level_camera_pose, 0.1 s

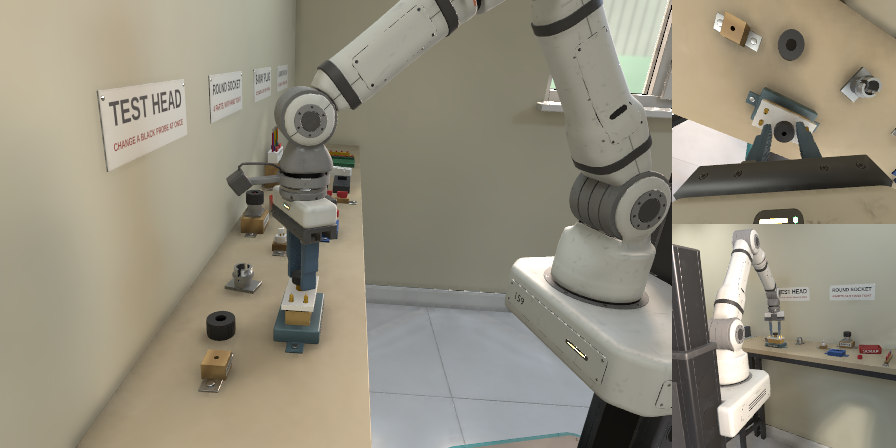R -34 299 588, 1 100 0, -48 0 88, 34. Base. Camera 378, 2 35 94, 100 -5 0
R491575397501600500452500588034 B500500500

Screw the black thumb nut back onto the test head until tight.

R491575397501600500419501559034
